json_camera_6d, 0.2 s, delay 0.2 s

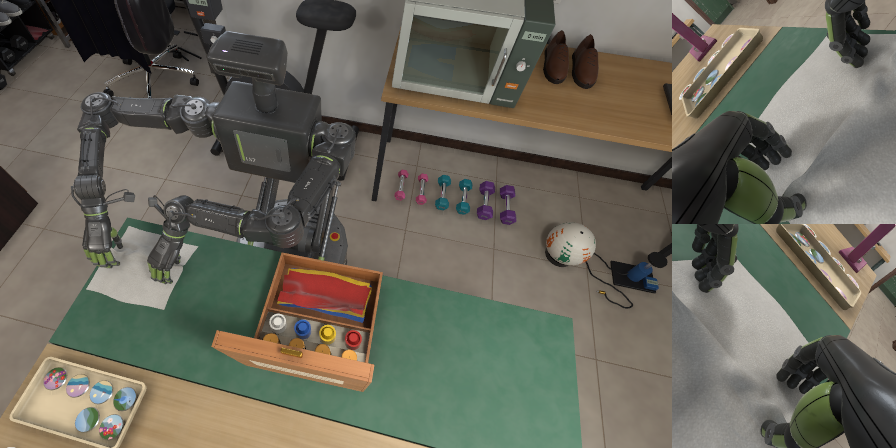R -666 92 1222, -2 56 83, 6 83 -56, 44, tips 15 16 124, 21 75 125, 4 75 125, -13 76 121, -28 78 109. L -497 130 1200, -3 55 84, 57 -67 46, 41, tips 15 -19 125, 21 -75 125, 4 -75 125, -12 -75 122, -28 -77 110. Base. Camera 1864, 1 -54 -84
{"right": {"position": [-0.666, 0.092, 1.222], "rotation": [0.998, -0.040, 0.047, 0.060, 0.830, -0.555], "gripper": 0.044, "thumb": [0.015, 0.016, 0.124], "index": [0.021, 0.075, 0.125], "middle": [0.004, 0.075, 0.125], "ring": [-0.013, 0.076, 0.121], "little": [-0.028, 0.078, 0.109]}, "left": {"position": [-0.497, 0.130, 1.200], "rotation": [-0.818, -0.495, 0.295, 0.575, -0.675, 0.463], "gripper": 0.041, "thumb": [0.015, -0.019, 0.125], "index": [0.021, -0.075, 0.125], "middle": [0.004, -0.075, 0.125], "ring": [-0.012, -0.075, 0.122], "little": [-0.028, -0.077, 0.110]}, "base": [0.000, 0.000, 0.000]}

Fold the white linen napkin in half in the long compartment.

{"right": {"position": [-0.666, 0.095, 1.222], "rotation": [0.998, -0.040, 0.047, 0.059, 0.830, -0.554], "gripper": 0.021, "thumb": [0.015, 0.028, 0.124], "index": [0.021, 0.064, 0.125], "middle": [0.004, 0.065, 0.125], "ring": [-0.013, 0.063, 0.122], "little": [-0.027, 0.064, 0.109]}, "left": {"position": [-0.499, 0.133, 1.200], "rotation": [-0.817, -0.495, 0.296, 0.576, -0.674, 0.462], "gripper": 0.000, "thumb": [0.018, -0.052, 0.115], "index": [0.020, -0.056, 0.121], "middle": [0.004, -0.065, 0.123], "ring": [-0.012, -0.068, 0.122], "little": [-0.028, -0.069, 0.110]}, "base": [0.000, 0.000, -0.001]}
